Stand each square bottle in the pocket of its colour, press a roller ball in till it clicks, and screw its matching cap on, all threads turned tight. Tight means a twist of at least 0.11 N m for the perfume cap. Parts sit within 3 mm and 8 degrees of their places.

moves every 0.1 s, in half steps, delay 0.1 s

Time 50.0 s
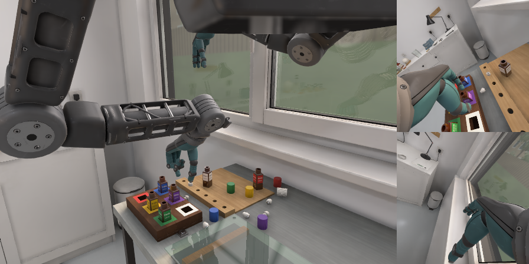C516 R501503509500600501472499596096t515488623i521606624m504606625r487607622e579491441 L491580426499600499574500432023t515480624i516426625m507457574r490460566e435523356

L556500612503482499500e591512586
L553504604503482499500e592504580
L546504588503482499500
L537504571501486498500
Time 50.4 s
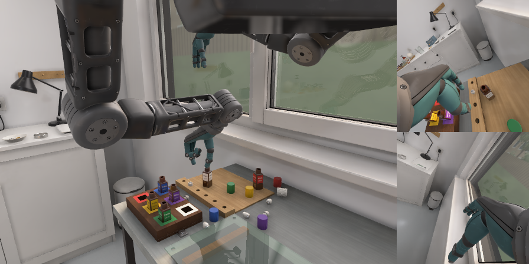C516 R501503509500600501472499596096t515488623i521606624m504606625r487607622e579491441 L502581448500600500582500442023t515480624i516426625m507457574r490460566e454524372

L523502547500492500500
L514502528502496501500
L506502511
L503502503
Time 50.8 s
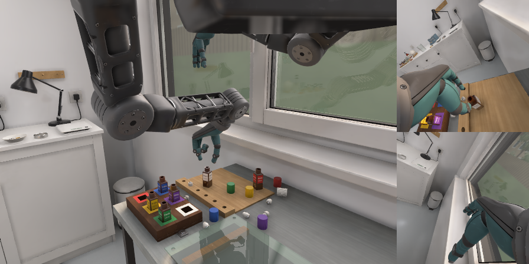C516 R501503509500600501472499596096t515488623i521606624m504606625r487607622e579491441 L506581455500600500584500446023t515480624i516426625m507457574r490460566e461523377

hold
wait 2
L498514499
L500530500500502500500
L500548500
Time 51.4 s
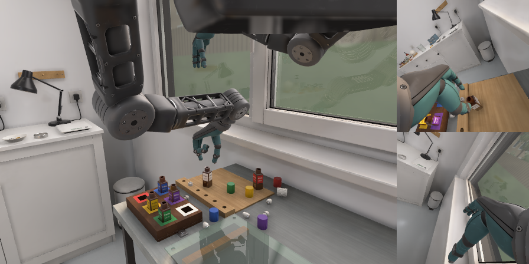C516 R501503509500600501472499596096t515488623i521606624m504606625r487607622e579491441 L505583455500600500584500446023t515480624i516426625m507457574r490460566e462523377

L500554500
L500548500
L500534500
L500518500
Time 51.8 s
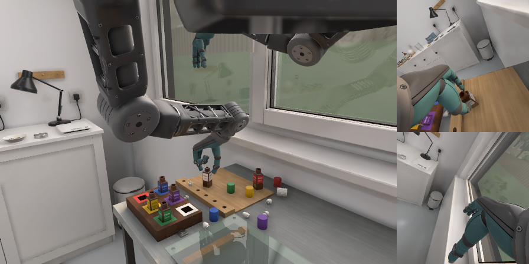C516 R501503509500600501472499596096t515488623i521606624m504606625r487607622e579491441 L506592455500600500584500445023t515480624i516426625m507457574r490460566e464524376

hold
hold
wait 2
L500500500t500496500i500505500
hold
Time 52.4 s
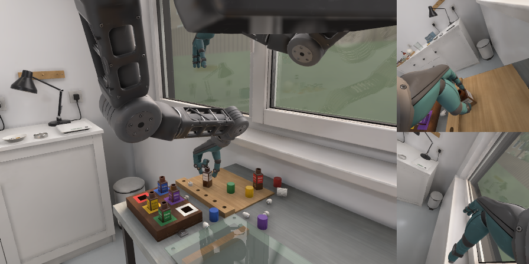C516 R501503509500600501472499596096t515488623i521606624m504606625r487607622e579491441 L506594455500600501584500445023t515480624i516426625m507457574r490460566e465524376

Lt500496500
Lt500497500i500505500
Lt499497500i499505500
Lt500497500
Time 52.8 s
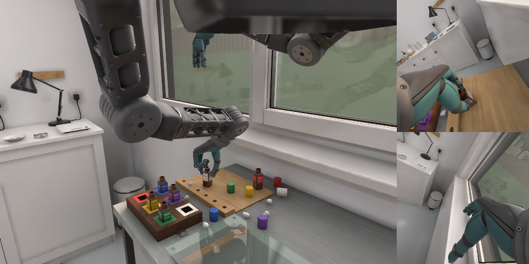C516 R501503509500600501472499596096t515488623i521606624m504606625r487607622e579491441 L506594455500600501584500445015t515474624i515433626m507457574r490460566e465524376

Lt500497500i500505500
L500498500t500501500i500502500
L500486500t500496499i501507498r500500499e489496504
L498472495500502500500t501490498i502511497m500500497r500500497
L491454476500510500500t501485496i502514495
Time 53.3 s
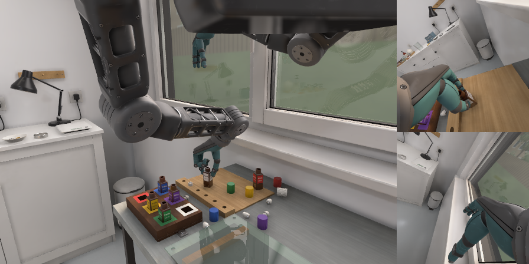C516 R501503509500600501472499596096t515488623i521606624m504606625r487607622e579491441 L506592455500600501584500445013t515474624i515437625m507457574r490460565e463524377

L483444449500518500500i502512496m500500497r500500497
L470444415500522500500t501485496i502513496m500500497r500500497
L463450390500524500500m500500497e398498429
L458464377498526499500m500500497r500500497e393488420
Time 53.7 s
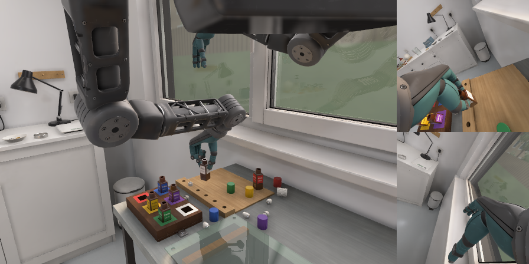C516 R501503509500600501472499596096t515488623i521606624m504606625r487607622e579491441 L501581443500600501576500435011t515473624i515437625m507456570r490460561e446525366

L456476371497526501500i502514496m500500497r500500497e399480416
L460494378497524501500e412474418
L466508393500524500500m500500497r500499498e426470426
L476524426500518500500e452478446
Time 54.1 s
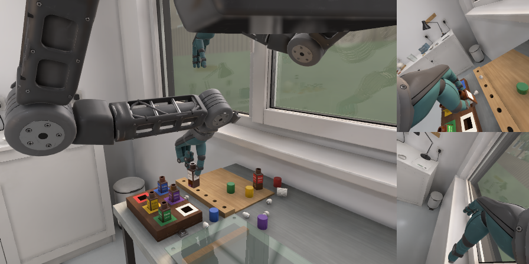C516 R500503509500600501472499596096t515488623i521606624m504606625r487607622e580491441 L492578417500600500563500422011t515473624i515437625m507456566r490460558e427520349

L485534454e475488467
L495532481m500499498r500499499
L498524495
L500512500
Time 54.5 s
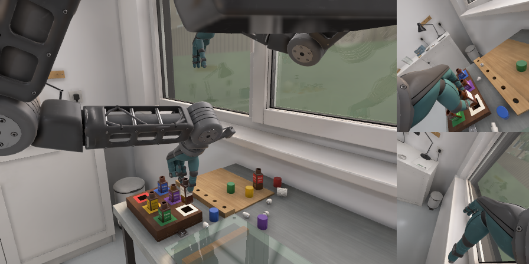C516 R501503509500600501472499596096t515488623i521606624m504606625r487607622e579491441 L490584409500600501558500419011t515473624i515437625m507456564r490458557e425518345

Lr499499499
L502500501500502500500
L499500502
hold
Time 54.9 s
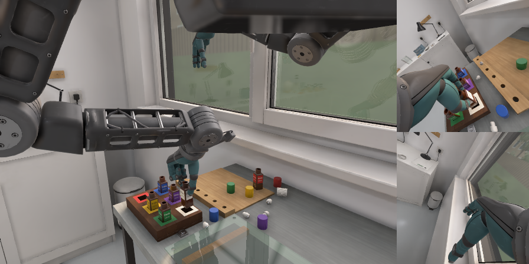C516 R501503509500600501472499596096t515488623i521606624m504606625r487607622e579491441 L490585409500600500558500418012t515473624i515437625m507455563r489457556e425518345

hold
hold
L500500500497498501500
L500502500497496501500
L500506500
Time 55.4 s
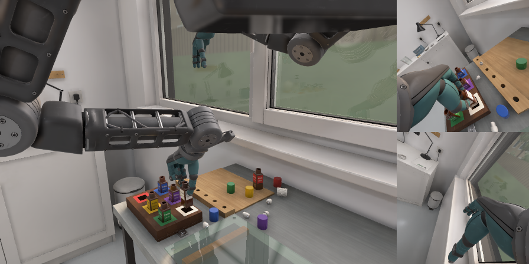C516 R501503509500600501472499596096t515488623i521606624m504606625r487607622e580491441 L489585409500600500558500419012t515473624i515437625m507455563r489457556e425518345

L500510500499498502500
L498516499
L500520500
L500524500t503486497
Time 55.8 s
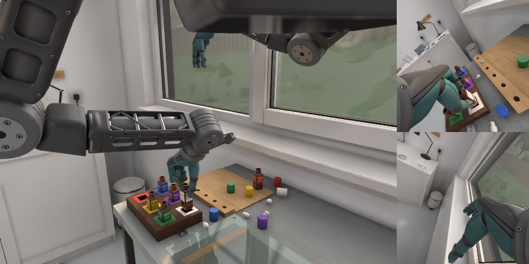C516 R501503509500600501472499596096t515488623i521606624m504606625r487607622e579491441 L489587409499600499559500420012t515473624i515437625m507455563r489457556e426519345

L500524500
L500522500
L500518500
L500514500
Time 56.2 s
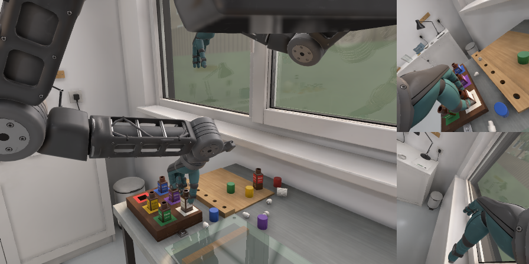C516 R501503509500600501472499596096t515488623i521606624m504606625r487607622e579491441 L489592409499600499560500420012t516473624i515437625m507455563r489457556e427520345

L500510500
hold
hold
Lt501486496
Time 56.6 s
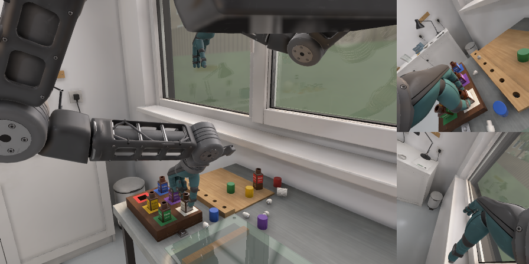C516 R501503509500600501472499596096t515488623i521606624m504606625r487607622e579491441 L489594409499600499559500420012t516473624i515437625m507455563r489457556e428521345

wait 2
Lt500493498i501507498
Lt501500500i500501500
Lt500502500i500498500
L500498500t500504500i500496500
L500486500t500508500i500490500m500500502r500501502
L503472503m500501506r501502506
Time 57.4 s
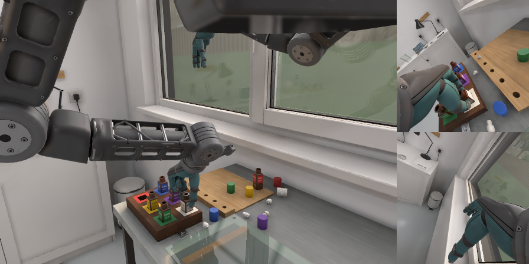C516 R501503509500600501472499596096t515488623i521606624m504606625r487607622e580491441 L489593409499600499559500420016t516476624i515434626m507455563r489457556e428521345

L517454512500506500500t500503500i500494500r501503507e495496517
L537444525501512498500t499500500i500499500m499500506r501502506
L567450547501516498500m499500506r500500504
L593466563500518500500t499499500r500500503
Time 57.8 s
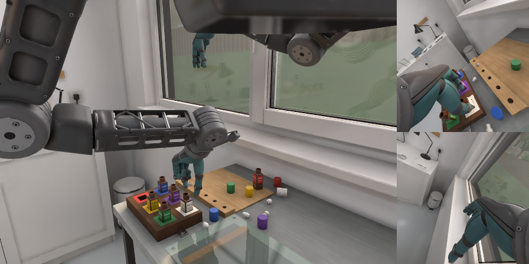C516 R500503509500600501472499596096t515488623i521606624m504606625r487607622e579491441 L496583414500600499554500416024t515480624i515426626m506456571r490460564e430521350

L610480572500518500500m500500502e580524577
L613488576501518498500m500500501e585518579
L611494575501518498500m500500501e590510574
L611498575501518498500e595506568
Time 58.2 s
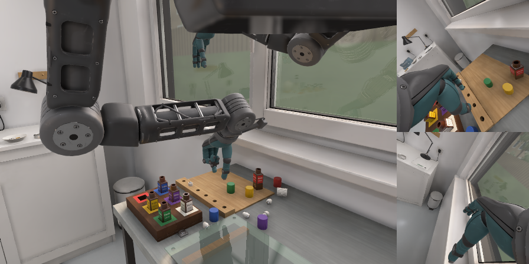C516 R500503509500600501472499596096t515488623i521606624m504606625r487607622e579491441 L519580429500600500542500409024t515480624i515426626m506457573r490460566e447525365

L611500575501518498500e596496564
L606502573501516498500e594490559
L591504562501516498500e581486549
L572506549501514498500e565486537
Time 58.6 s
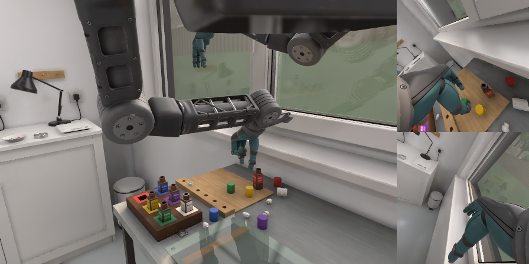C516 R501503509500600501472499596096t515488623i521606624m504606625r487607622e579491441 L541580443500600499531499405023t515480624i515426626m506457574r490460566e467524377

L547504532503510499500e542486529
L529502519e524486524
L513500510
hold
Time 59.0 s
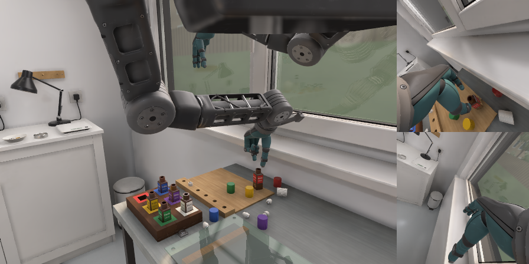C516 R501503509500600501472499596096t515488623i521606624m504606625r487607622e579491441 L548581448500600501527500404023t515480624i515426626m506457574r490460566e473521382

hold
hold
hold
L500514500e498494510
L500530500e500490515
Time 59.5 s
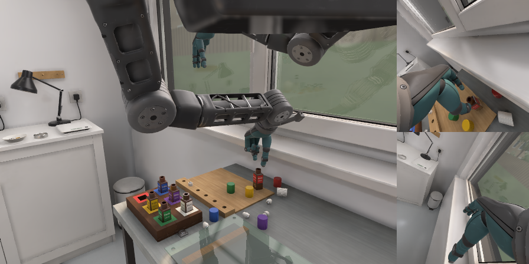C516 R501503509500600501472499596096t515488623i521606624m504606625r487607622e579491441 L548582448501600501527500404023t515480624i515426626m506457574r490460566e473521383

L499546502e507494510
L500554500e514500498
L499550497e514504493
L499536497
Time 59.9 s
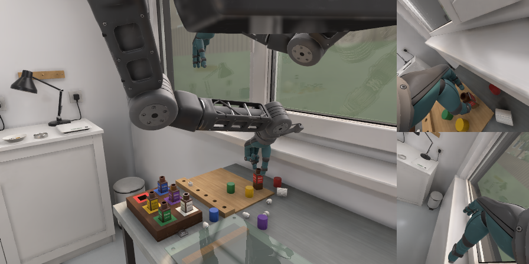C516 R501503509500600501472499596096t515488623i521606624m504606625r487607622e579491441 L548592448500600501527500404023t515480624i515426626m506457574r490460566e475520383

L500518500
hold
hold
hold
hold
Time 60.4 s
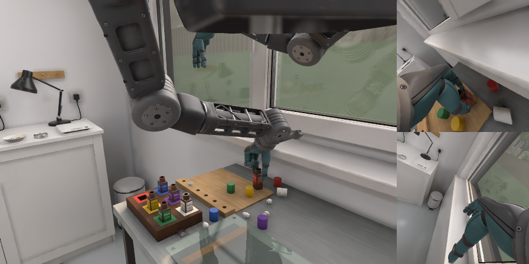C516 R501503509500600501472499596096t515488623i521606624m504606625r487607622e579491441 L548594448501600501527500404023t515480624i515426626m506457574r490460566e476520383

Lt500495500i500506500
hold
Li500506500
Lt500496500i500506500
Lt500496500i500506500
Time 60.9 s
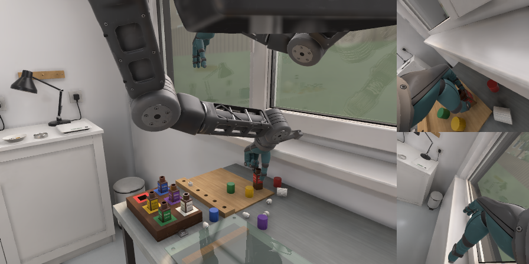C516 R501503509500600501472499596096t515488623i521606624m504606625r487607622e580491441 L548594448501600501527500404015t515475624i515433626m506457574r490460566e476520383

Lt500496500i500507500
Lt500499500i500503499
L500498500t501494499i501508498m500500499
L498488499t501488497i502512496m500500497r500500497
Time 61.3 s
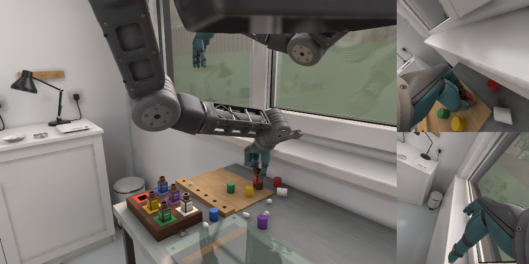C516 R501503509500600501472499596096t515488623i521606624m504606625r487607622e580491441 L548594448501600501527500404013t515474625i515436626m506457574r490460566e476520383

L494474499t501484495i502515495
L474458495500496500500i502514495m500500497r500500497
L450450489500490500500t501484495i502515495m500500497r500500497
L418448482500488500500t501485496m500500497r500500497e420502489
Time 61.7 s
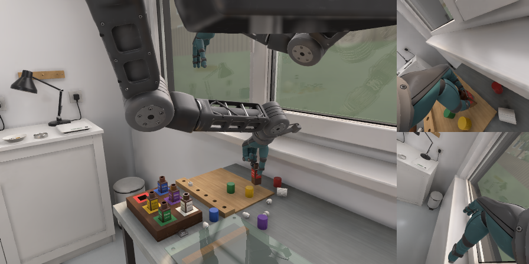C516 R501503509500600501472499596096t515488623i521606624m504606625r487607622e580491441 L543586447501600501530500405011t515473624i515437625m506456570r490460562e469521382

L398450475499486502500m500500497e401498483
L383456473499488502500m500500497r500499497e392494472
L379462471498488499500e392488463
L375468471500488500500m500500497r500499497e392482457
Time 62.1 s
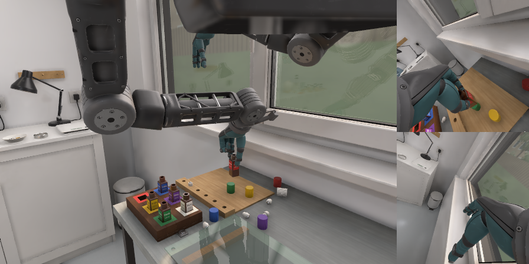C516 R501503509500600501472499596096t515488623i521606624m504606625r487607622e580491441 L521577442501600500538500408011t515473624i515437625m506456567r490459558e448520377

L373472470499488502500e396476452
L374476469499488502500m500500497r500499498e401470446
L374482469500488500500e404464440
L371488470500488500500e407458437
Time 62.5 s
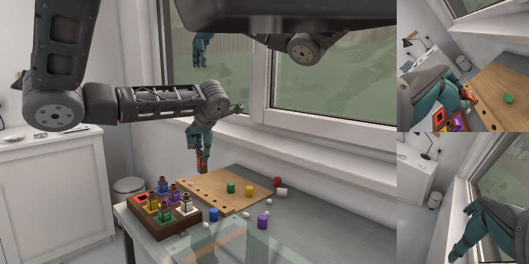C516 R501503509500600501472499596096t515488623i521606624m504606625r487607622e580491441 L498572437500600501545500411011t515473624i515437625m506456564r490458556e432516369

L371494470498490499500m500499499r499499500e415454434
L371502470499488502500e424448434
L376514469499486502500e436448437
L391530474500488500500
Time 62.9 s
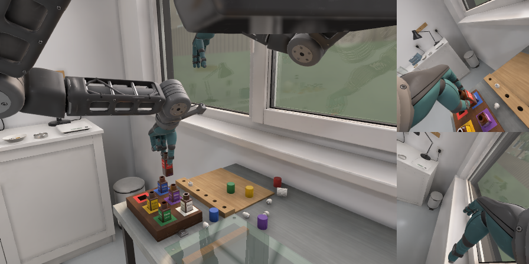C516 R500503509500600501472499596096t515488623i521606624m504606625r487607622e579491441 L471572431500600500552500415012t515473624i515437625m506455563r489457556e414506356

L411544478500490500500
L443548486
L473546492
L492536499
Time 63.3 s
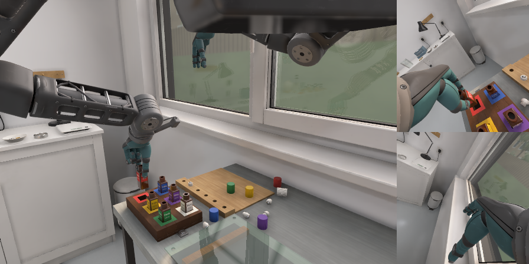C516 R501503509500600501472499596096t515488623i521606624m504606625r487607622e580491441 L455582427500600500557500418012t515473624i515437625m506455563r489457556e407500346

L498524499
hold
L500502500
hold
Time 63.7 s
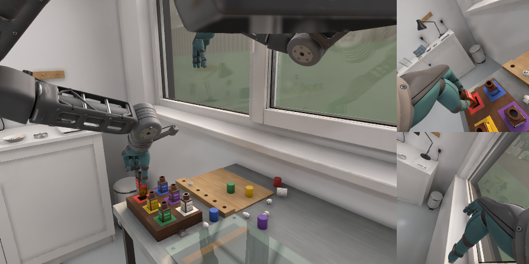C516 R501503509500600501472499596096t515488623i521606624m504606625r487607622e579491441 L455585427500600500557500418012t515473624i515437625m506455563r489457556e408501346

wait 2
L499506502
L501514503501498498500
L501520503
L502520501
